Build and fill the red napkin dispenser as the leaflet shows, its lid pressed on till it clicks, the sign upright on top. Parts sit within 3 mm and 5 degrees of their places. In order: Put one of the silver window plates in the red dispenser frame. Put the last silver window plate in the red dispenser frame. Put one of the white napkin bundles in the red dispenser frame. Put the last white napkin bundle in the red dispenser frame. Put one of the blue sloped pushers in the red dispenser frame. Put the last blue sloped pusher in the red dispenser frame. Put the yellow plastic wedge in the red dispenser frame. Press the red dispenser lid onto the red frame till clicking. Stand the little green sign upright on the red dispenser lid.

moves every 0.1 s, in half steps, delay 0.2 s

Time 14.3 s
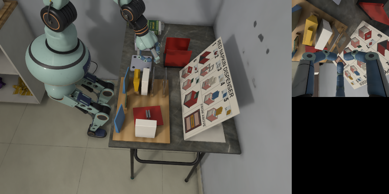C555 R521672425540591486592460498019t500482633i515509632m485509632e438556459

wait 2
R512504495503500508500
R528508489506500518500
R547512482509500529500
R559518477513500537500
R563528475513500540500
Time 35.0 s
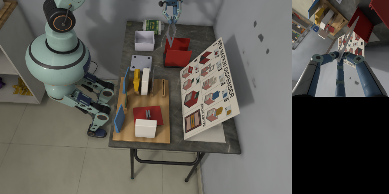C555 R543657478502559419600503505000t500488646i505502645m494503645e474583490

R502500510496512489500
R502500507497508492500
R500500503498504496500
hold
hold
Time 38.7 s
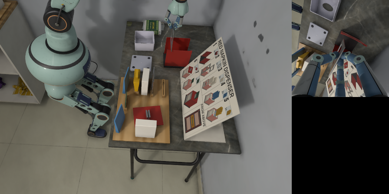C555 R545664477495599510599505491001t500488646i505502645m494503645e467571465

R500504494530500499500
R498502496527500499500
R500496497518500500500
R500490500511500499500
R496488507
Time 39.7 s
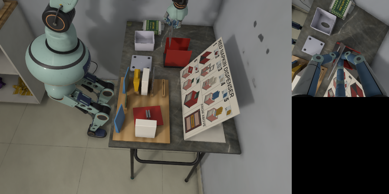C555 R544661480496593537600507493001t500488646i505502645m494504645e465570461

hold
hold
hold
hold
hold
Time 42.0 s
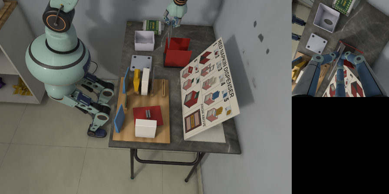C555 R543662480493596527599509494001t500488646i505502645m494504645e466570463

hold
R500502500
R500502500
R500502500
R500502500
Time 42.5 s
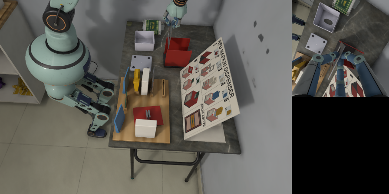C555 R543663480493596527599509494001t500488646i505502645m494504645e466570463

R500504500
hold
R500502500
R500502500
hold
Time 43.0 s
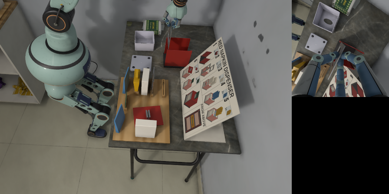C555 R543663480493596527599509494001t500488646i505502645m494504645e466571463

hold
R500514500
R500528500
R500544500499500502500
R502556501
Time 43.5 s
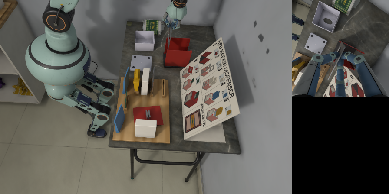C555 R543666480493596527599509494000t500488646i505502645m494503645e467571463

R500562503
R499558502t500503499i493498497m507497497
R498556499t500501500i496501499m504499499
R500556500t500501502i498502502m502500502
R500548500t500502501i498501501m503500501
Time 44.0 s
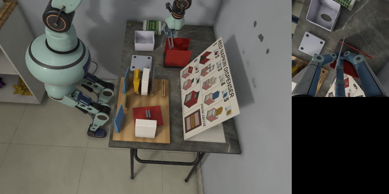C555 R543682480492596526599510494000t500491645i506501645m494503645e473576463

R499538502t500504501m504499500
R499532504t500507499
R502500501t500505497i503501502m510497495
Rt500508495i500499500m514494492
Rt500511494i494495497m518491490
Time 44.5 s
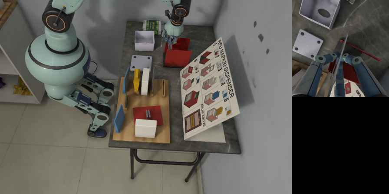C555 R543687479493596526599509493000t500490648i500501644m489505650e475578463

Rt500509496i497497499m514493493
hold
R500500500
hold
hold
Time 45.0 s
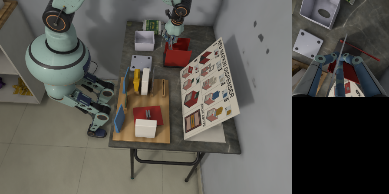C555 R544687479493596526599509493000t500490648i500501644m490504649e475578463

hold
hold
R500502503t500507497i498498499m512495494
Rt500502498i504502501m505499496
R499502502t500496498i512506502m498503497
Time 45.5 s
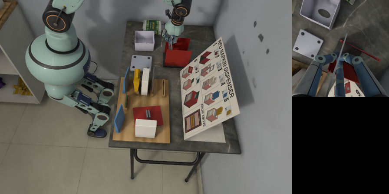C555 R544687479493596526599509494000t500490648i500501644m490504649e475578463

Rt500494499i514507503m495504498
Ri514507504
R500502503i514506505
hold
R500500500i501501501m500501500
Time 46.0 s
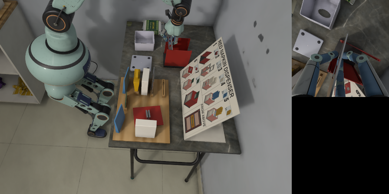C555 R543687480493596526599509494015t500484647i513507646m486507647e476579463

Ri499500500
hold
hold
hold
R500498500498500499500
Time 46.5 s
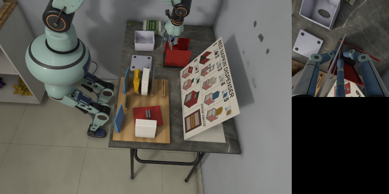C555 R543687480493596526599509494017t500484647i515508647m486508647e476578463

R500494503497498497500
R500492506494494498500
R501496508487490497500
R501498511483486496500
R500500516480486496500
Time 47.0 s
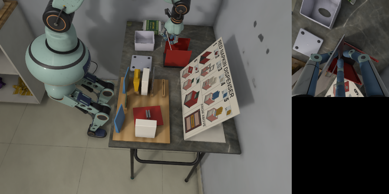C555 R543686480493598521600507497017t500484647i515508647m486508647e474577464

R498500514480486496500
R500500513480486496500t500501500
R500500516481488497500
R500500518486492498500
R500500518488494498500
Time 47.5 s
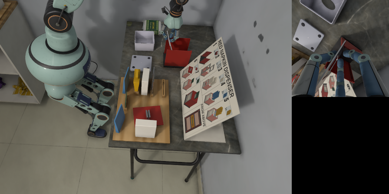C555 R543686484496600502599504509017t500484647i515508647m486508647e474577470

R500498518490498499500
R499496517493500499500
R498492514493500499500
R500488513
R501486508
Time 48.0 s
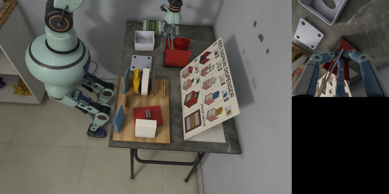C555 R543685489496600492599504511017t500484647i515508647m486508647e473577474

R500490506
R500496503
R500498500
hold
hold
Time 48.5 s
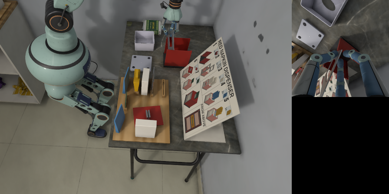C555 R543683490496600492599504511017t500484647i515508647m486508647e473577475

hold
R500494494497496497500
R500484487497494495500
R500480482500494494500
R501480477503494497500
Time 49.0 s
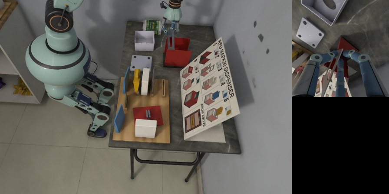C555 R543681488499600491599503513017t500484647i515508647m486508647e471575474

R502480476507498498500
R504480477513500500500
R505480475514500502500
R505480475513500503500
R504480474515500505500
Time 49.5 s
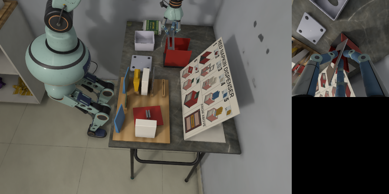C555 R544676482500600499599500516017t500484647i515508647m486508647e468572470

R504480474516500503500
R504482474519500503500
R502484476523500504500
R504490477527502505500
R504494477530502505500
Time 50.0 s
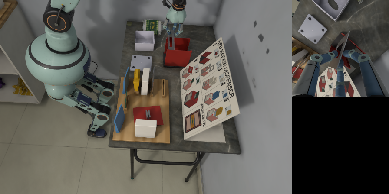C555 R545670475497598519599500516017t500484647i515508647m486508647e468572464

R503502479532500506500
R501508480532500506500
R503514481533500504500
R501518483533500504500
R503518484532500506500
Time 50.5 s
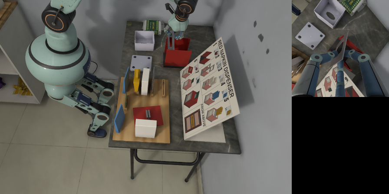C555 R546671471493589544599500516017t500484647i515508647m486508647e473577455

R503518484532500506500
R501520483532500506500
R503516484530502505500
R502514488524502502500
R499510492517500501500
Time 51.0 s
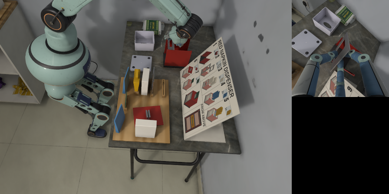C555 R546675467489572568599501516017t500484647i515508647m486508647e481587446

hold
R501502498
hold
hold
hold
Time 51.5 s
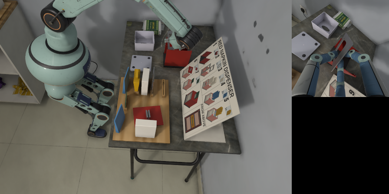C555 R547676466488567574599500516017t500484647i515508647m486508647e483590444

Rt500506500i495497500m505497500
hold
Rt500506500i494497500m505497500
Rt500506499i494497499m506497499
Rt500501499i498499499m506496499
hold
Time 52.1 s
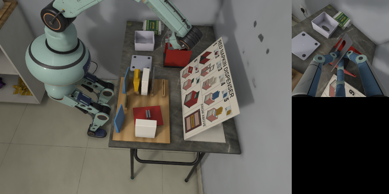C555 R546676466488567574599500516006t500490647i509506648m491506647e483590444

Rt500505497i495496497m504496497
Rt500510495i490493494m508494494
Rt500514493i485491491m512492491
hold
Ri488492492
Rt500512494i488491492
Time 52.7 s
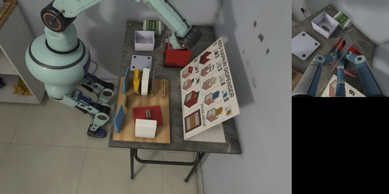C555 R546676466488567574599500516000t500491646i506505646m494505646e483590444

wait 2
R500494500
R500486500
R500482500
R500480500
R500474500
R500466500499500502500
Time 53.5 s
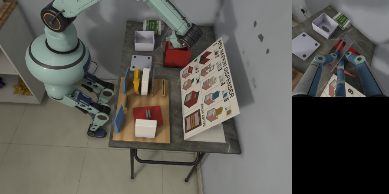C555 R546673466488567573599500516000t500491647i506505646m494505646e482588444

R497462503492502501500
R496462507484502500500
R494464513476502498500i487491491m511492492
R494470516470504498500
R494476516467504498500
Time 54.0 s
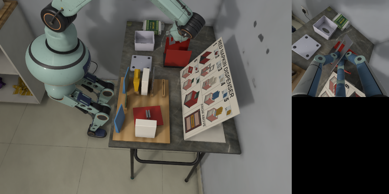C555 R546664467489573568599501514000t500491647i506505646m494505646e476581448

R494480516467504498500
R496482517467506498500
R494486516469506497500
R494488516467504496500
R494492516467504496500
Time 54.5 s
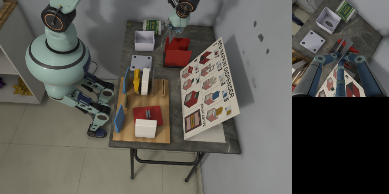C555 R544659471493590543600503509000t500491647i506505646m494505646e467572457

R496494517469506497500
R494498516469506497500
R495506515470506495500
R495510515473504495500
R495512512479504497500
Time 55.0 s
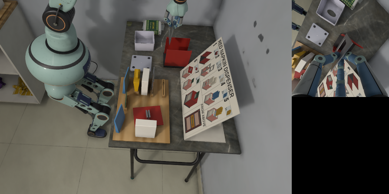C555 R543658474498599514600502503000t500491647i506505646m494505646e461567464

R498510509484502497500
hold
hold
R500500500
hold
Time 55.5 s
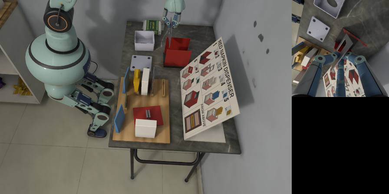C555 R542661476501600500600499500000t500491647i506505646m494505646e461567467

hold
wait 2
R500502500500502500500
R500506500499502502500
R500508500500500503500
R500508500502500504500
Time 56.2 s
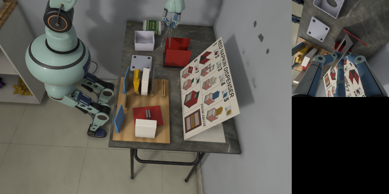C555 R542661476500600499600500500000t500491647i506505646m494505646e461567467

R500506500
R500506500500502503500
R499504502
R500504500i488491492m510492493
hold
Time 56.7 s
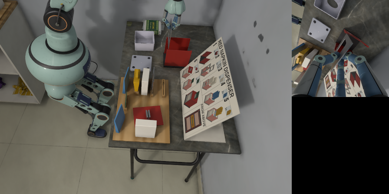C555 R542663476498600500600502499000t500491647i506505646m494505646e463568467

R500502500
R499504502
hold
R500504500
hold
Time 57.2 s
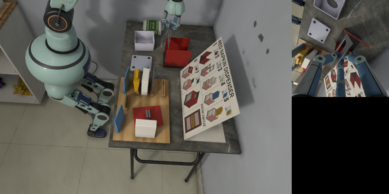C555 R542664476498600500600502499000t500491647i506505646m494505646e463569467

R500502500
R500504500
hold
R500504500
hold
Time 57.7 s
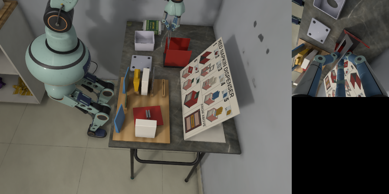C555 R542665476498600500600502499000t500491647i506505646m494505646e464569467

R500502500
R500502500i487491491m510493494
hold
hold
hold
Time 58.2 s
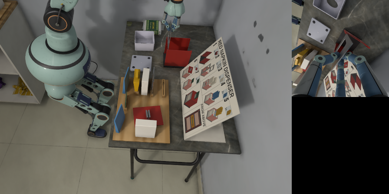C555 R542666476498600500600502499000t500491647i506505646m494505646e464569467

R500514500
R500530500
R500540500
R500546500
R498550499
R498550499
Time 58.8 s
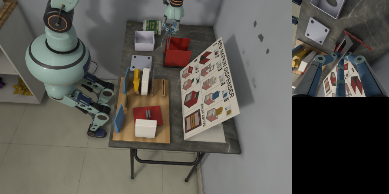C555 R542673476497600500600503499000t500491647i506505646m494505646e467571467

R500548500
R500548500501498498500
R500544500
R500540500
R500532500
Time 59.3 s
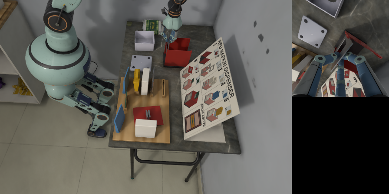C555 R542686476498600500600502500000t500491647i506505646m494505646e472575468

R500522500i486490490m509493494
R499516502
R500512500
R500506500m513491491
hold
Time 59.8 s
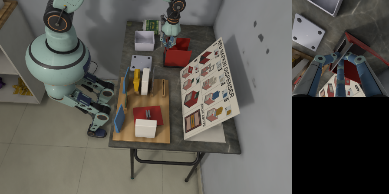C555 R542694476498600500600502499000t500491647i505505646m494505646e475578468

hold
Rt500506497i493495495m506496496
Rt500501500i499500500m500500501
Rt500498500i502501500m498501500
Rt500496500i504502500m496502500
Rt500493499i506502499m494503499
Ri506502500m494502499
Rt500497500i505501501m495501500
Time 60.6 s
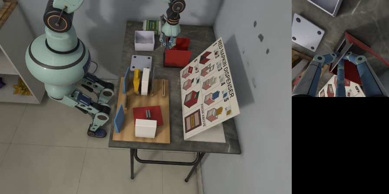C555 R542694476498600500600502500006t500488647i508507646m491507647e475578468

hold
Rm499500501
hold
R500490500
R500474500
